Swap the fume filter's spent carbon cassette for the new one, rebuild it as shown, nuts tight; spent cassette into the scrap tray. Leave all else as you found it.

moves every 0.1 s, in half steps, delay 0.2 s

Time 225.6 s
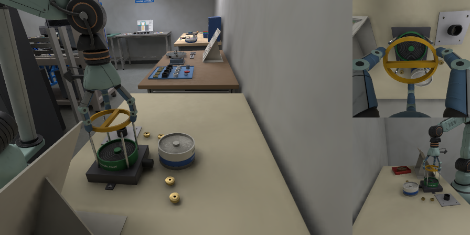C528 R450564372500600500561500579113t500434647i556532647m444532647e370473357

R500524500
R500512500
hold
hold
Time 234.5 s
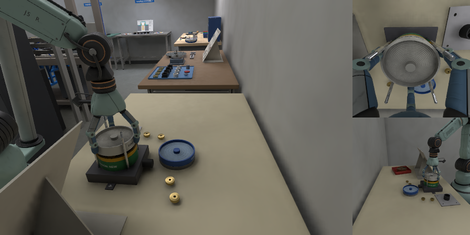C528 R451582372500600500561500579113t500433648i556531647m445530647e378474359

hold
Rt500516501i477486500m521486499
R500500500t500505501i492495501m507495501
R500498500t500499500i501501500m499501500
R500492500t500497500i503502500m497502500
R500468500t500496500i504502500m496503500
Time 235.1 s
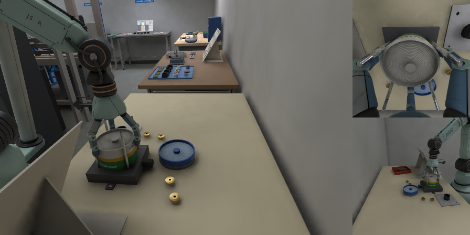C528 R451583372500600500561500579116t500431647i557531647m444531647e378474359

R500440500t500492499i508505500m491506500
R500416500t500495500i506505500m493505500
R504404501t500498500
R526418505t500498500i503503500m497502500
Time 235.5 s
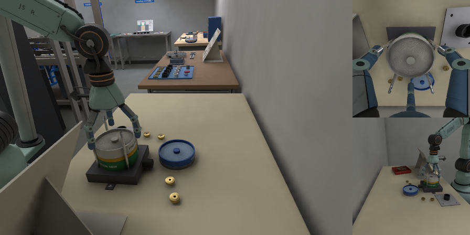C528 R451571372500600500561500579133t500424647i565536647m436536647e372474358

R554446509
R587476516i501501500
R613494521
R623508523
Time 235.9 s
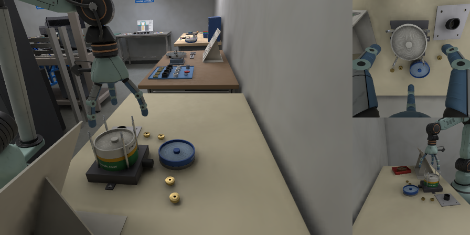C528 R461558374500600500561500579140t500422647i567539647m433538647e379474359

R626520523
R609550519
R587584516
R557606511
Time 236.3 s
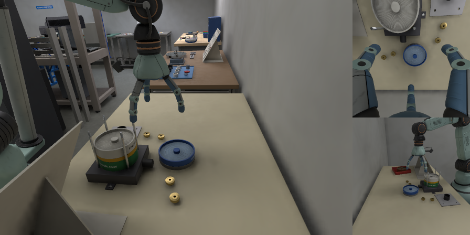C528 R487563378499600500561501579139t500422647i567539647m433538647e404481364

R534614506
R513602502
R504582501
R500546500
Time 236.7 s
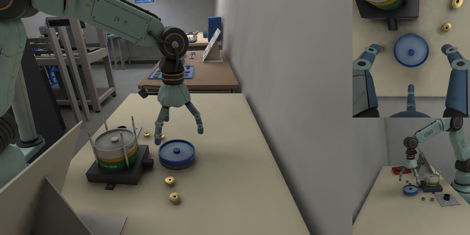C528 R495585380499600500561501579139t500422647i567539647m433538647e418488366

R500516500501500498500
hold
hold
R500522500
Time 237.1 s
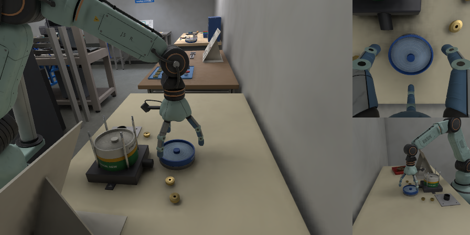C528 R496591380500600500561500579139t500422647i567539647m433538647e419489366

R500542500t500506500i495497500m504498500
R500550500t500512500i490494500m510495500
R500544500t500511500i490494500
R500526500t500508499i491495499m509495499
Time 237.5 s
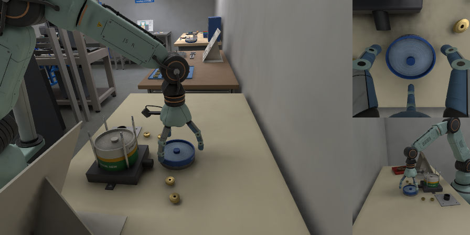C528 R496598380500600500561500579127t500428647i562536647m437536647e422491367

R500510500t500505499i497498499m507496499
Rt500497501i495497501m503498501
Rt500507503i483490502m515491502
Rt500517503i471484500m527485501
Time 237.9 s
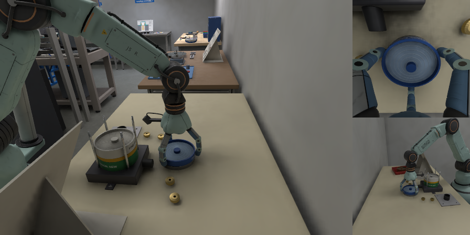C528 R496601380500600500561500579116t500433646i557533646m443533646e424492367

Rt500522501i469483498m531484499
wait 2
R500498500
R500484500i470483498
R500464500
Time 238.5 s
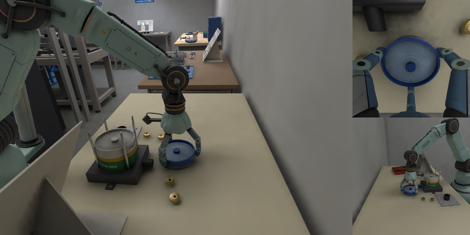C528 R496601380500600500561500579113t500434648i555531647m444531647e423492367

R500434500
R498408499
R492394497
R485390497
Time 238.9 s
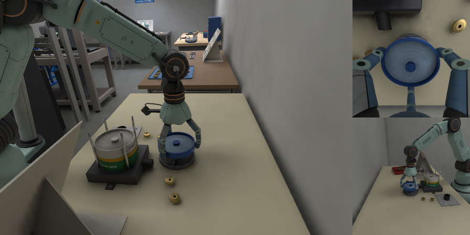C528 R495588380500600500561500579113t500434648i555531647m444531647e418488366

R470390495
R451400492
R421422486
R395450482
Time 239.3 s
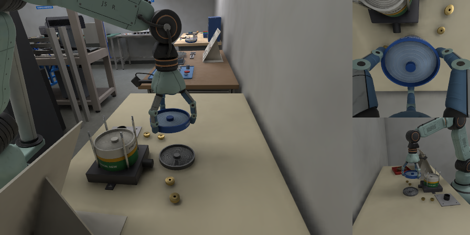C528 R489565378501600500561499579113t500434648i555531647m444531647e406482364

R383476478i470482498m529483498
R381492477
R396500480
R419504485
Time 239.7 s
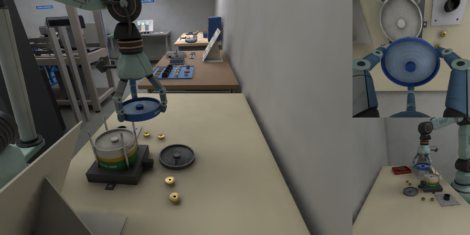C528 R465558374501600500561499579113t500434648i555531647m444531647e381474359

R443516489
R461526494
R479520496
hold
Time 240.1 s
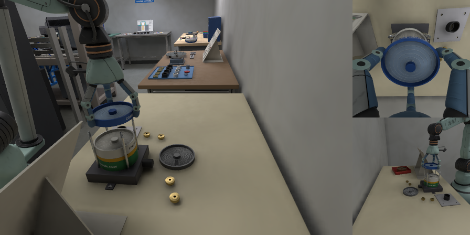C528 R451561372501600500561499579113t500434648i555531647m444531647e369473357

hold
Ri471481498
R500502500
R499508502
R501514503
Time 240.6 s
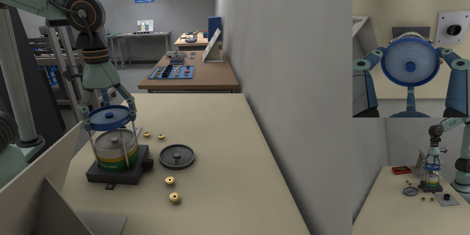C528 R450562372500600500561500579113t500433648i555531647m444531647e369473357

R502524501
R500532500
R500530500
R500524500
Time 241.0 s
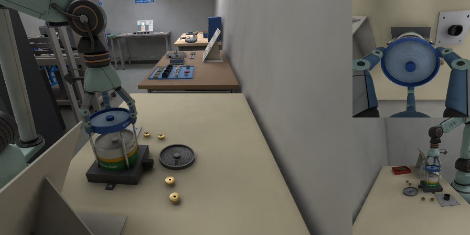C528 R450566372500600500561500579113t500433648i556531647m444531647e371473357

R500512500
R500504500
hold
hold
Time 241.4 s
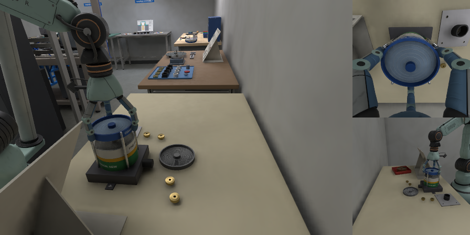C528 R450570372500600500561500579113t500433648i556531647m444531647e372474358

R500518500
R500536500
R500536500
R500526500
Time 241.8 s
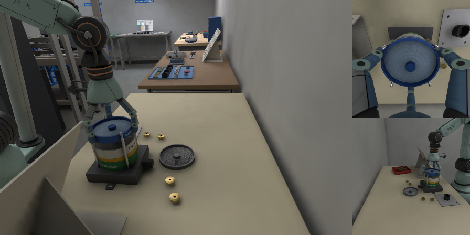C528 R450574372500600500561500579113t500433648i556530647m444531647e374474358

R498514499
hold
hold
R500500500t500510501i485490501m515491501
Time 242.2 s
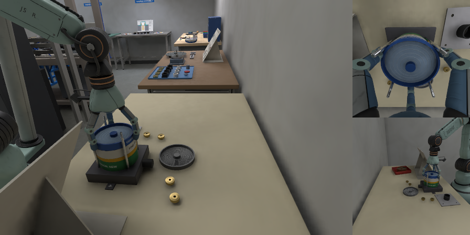C528 R450578372500600500561500579114t500433648i556531647m444531647e375474358

Rt500499500i500500501m500500501
R500498500t500498500i502501500m498501500
R500492500t500496500i503502500m497502500
R500468500t500492500i508505500m492505500
R502442501t500493499i508506499m492505499
R506422502t500497499i505504499m495504499
R518418502t500498499i503503499m497503499
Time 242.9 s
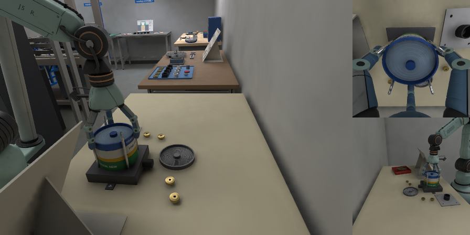C528 R450573372500600500561500579129t500425647i563535647m438535647e372474358

R548442507i502502500
R579474514
R608494521
R623504523
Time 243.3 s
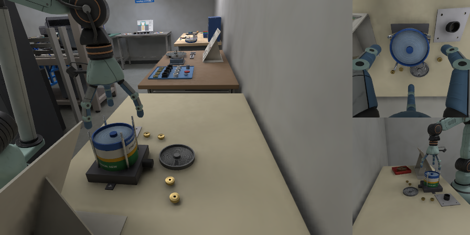C528 R457558373500600500561500579138t500422646i567538646m434538646e378474359

R624520522
R614542519
R590574516
R563602513
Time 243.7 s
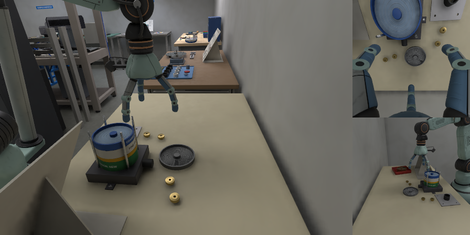C528 R483561377499600500561501579139t500422646i567539646m434538646e403481363

R536614507
R518616502
R507602500
R502580501
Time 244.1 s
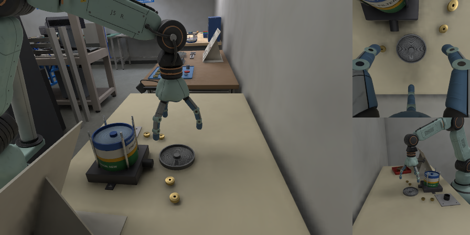C528 R495582380499600500561501579139t500422646i567539646m434538646e418488366

R497544501
R498514499
hold
hold
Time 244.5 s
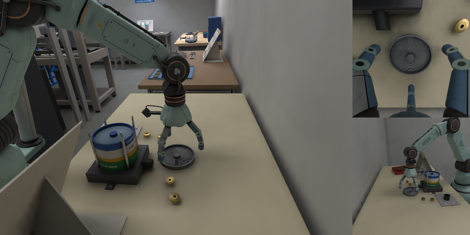C528 R496596380500600500561500579139t500422646i567539646m434538646e421491366

R500518500
R500534500t500507500i494497500m506497500
R500540500t500514500i489494500m511494500
R500536500i490494500m511494500
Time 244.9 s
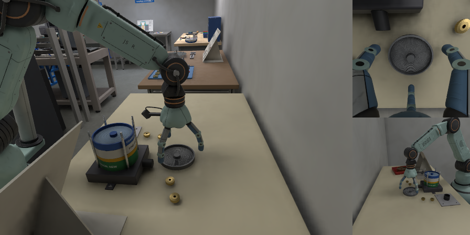C528 R496598380500600500561500579138t500423646i567539646m434538646e423492367

R498524499t500508500i490494500m509494500
Rt500495500i499499500m501499500
Rt500498502i492495502m508495502
Rt500506503i486492502m515492502
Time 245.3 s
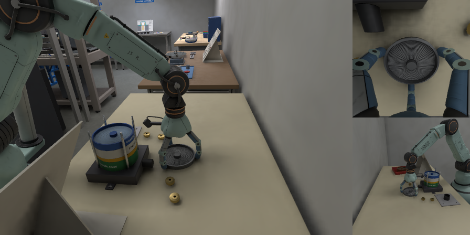C528 R496604379500600500561500579116t500434646i557533646m443533646e425493367

Rt500512502i481489501m520489501
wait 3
R500498500
R500484500
R500464500
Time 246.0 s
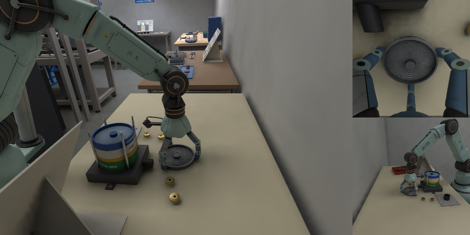C528 R496604379500600500561500579114t500432648i555531647m445532647e425493367

R500432500
R499404502
R496388499
R489384498
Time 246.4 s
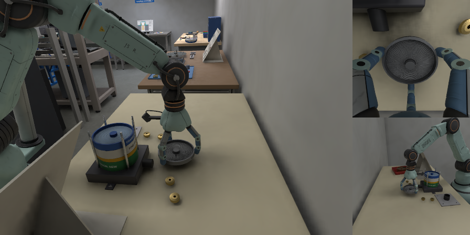C528 R496594379500600500561500579114t500432648i555531647m445531647e419489366

R474386495
R455394492
R425416487
R398442481
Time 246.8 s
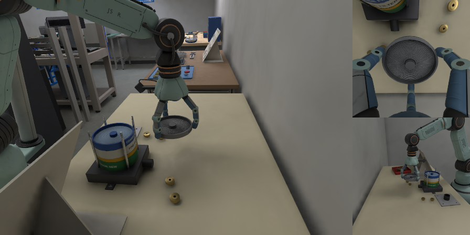C528 R491569379501600500561499579114t500432648i555531647m445531647e407482364

R380468479
R376490478
R392500479
R413504484
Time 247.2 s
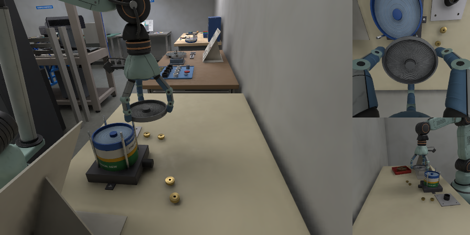C528 R469558375501600500561499579114t500432648i555531647m445531647e383475359

R440516490
R459526493
R479520496
hold
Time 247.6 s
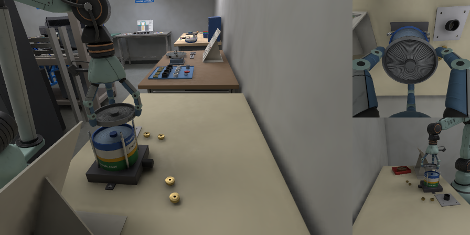C528 R452560372501600500561499579114t500432648i555531647m445531647e369473357

hold
R500500500
hold
R500504500
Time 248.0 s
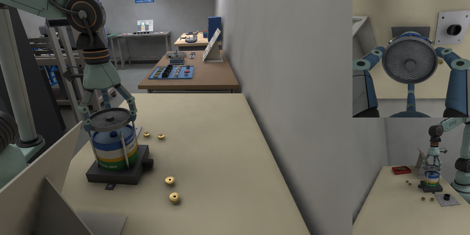C528 R450562372500600500561500579114t500432648i555531647m445531647e369473357

R502510501
R502522501
R502530501i482491500m517489500
R500530500
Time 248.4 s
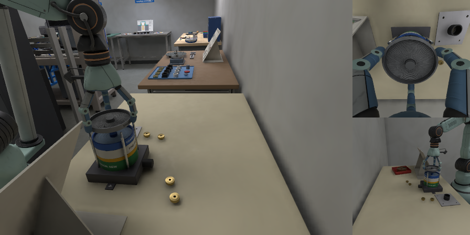C528 R451565372500600500561500579114t500432648i555531647m445531647e370473357

R500524500
R499514502
R500504500
hold
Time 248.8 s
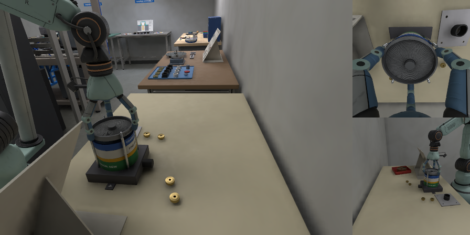C528 R451570372500600500561500579114t500432648i555531647m444530647e372474358

hold
R500508500
R500518500
R500514500
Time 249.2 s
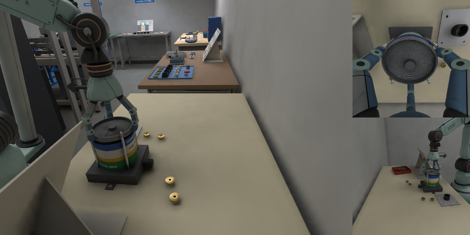C528 R451571372500600500561500579114t500432648i555531647m444530647e372474358

hold
Rm518491500
hold
Rt500509501i487493501m514493501
Rt500503501i496498501m504498501
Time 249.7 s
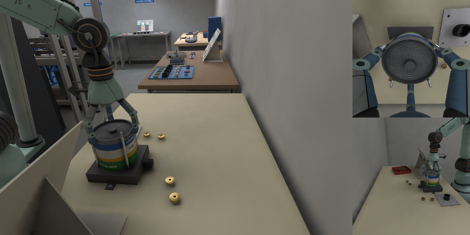C528 R451572372500600500561500579115t500431648i555531647m444531647e373474358

R500498500t500499500i501501500m499500500
Rt500497500i503502500m497501500
R500494500t500495500i504502500m496502500
R500472500t500492499i509506500m491506500
R501450503t500496499m493505499
R496440514t500500499i504503499
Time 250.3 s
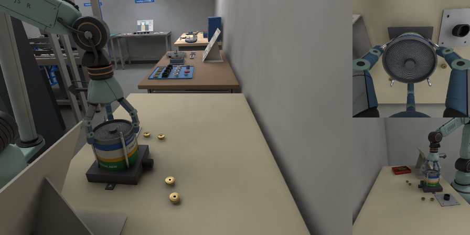C528 R451570372500600500561500579127t500425647i560534647m439534647e372474358

R492442531t500509500i495498500m505498500
R488462559t500517500i490495500m511495500
R483486584t500513500i490495500m511495500
R480498604i491495500m510495500
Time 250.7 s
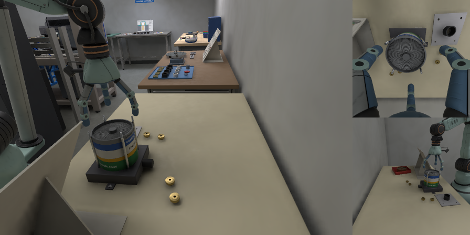C528 R449558379500600500561500579121t500432647i560535647m440534647e369474355

R476504613t500502500i491494500m510494500
R475520615t500502500i491494500m511494500
R477542605t500505500i491494500m510494500
R483570582t500508500i490494500m510494500
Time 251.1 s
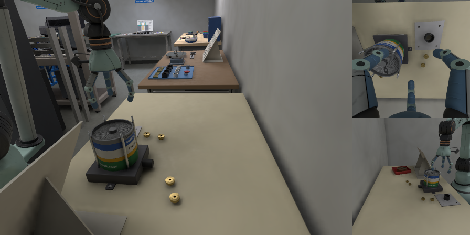C528 R444559402500600499561500579097t500440647i548528647m453527647e377474354

R487594556t500509500i490494500m510494500
R491606535t500509500i490494500m510494500
R495604518t500508500i495498500m504498500
R497592508t500511500i495498500m504498500
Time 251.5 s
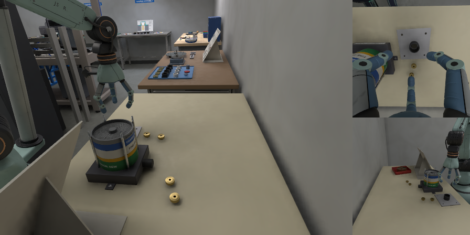C528 R441577416500600499561501579073t500450647i537521647m465520647e387475362

R499572502t500508500i499500500m501500500
R500540500t500503499i493496498m507496498
Rt500504500i498498500m501499500
Rt500505499i494496499m505497499
